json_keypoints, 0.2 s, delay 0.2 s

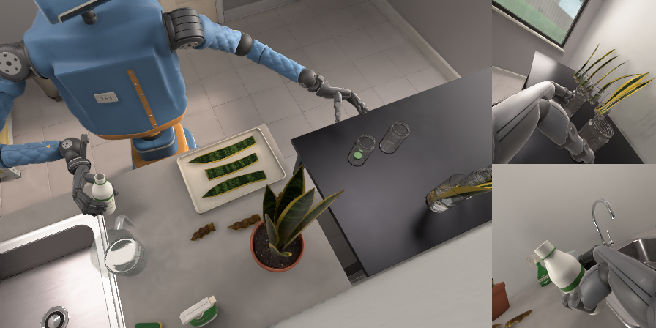R 456 -101 269, 62 71 -33, 78 -53 33, 37, tips 16 17 123, 26 69 125, 6 73 125, -15 76 121. L 303 795 162, 94 10 -34, 10 -99 0, 96, tips 17 13 122, 29 -106 123, 6 -107 125, -18 -107 121. Camera 893 224 1134, -45 11 -89, 27 96 -1
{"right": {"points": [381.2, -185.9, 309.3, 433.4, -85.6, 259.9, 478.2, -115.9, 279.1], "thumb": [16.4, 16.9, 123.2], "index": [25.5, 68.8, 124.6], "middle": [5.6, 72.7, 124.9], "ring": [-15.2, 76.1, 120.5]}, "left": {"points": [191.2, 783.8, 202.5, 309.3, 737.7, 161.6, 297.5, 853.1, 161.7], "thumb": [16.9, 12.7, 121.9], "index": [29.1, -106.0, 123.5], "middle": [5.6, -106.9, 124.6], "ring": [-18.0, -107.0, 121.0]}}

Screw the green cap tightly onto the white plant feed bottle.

{"right": {"points": [381.2, -185.7, 309.7, 439.1, -89.4, 262.5, 472.7, -112.0, 277.0], "thumb": [20.0, 47.9, 115.2], "index": [24.5, 51.0, 119.6], "middle": [5.6, 62.0, 121.9], "ring": [-15.3, 73.0, 120.1]}, "left": {"points": [203.4, 786.2, 187.5, 321.5, 740.1, 146.5, 309.6, 855.5, 146.6]}}
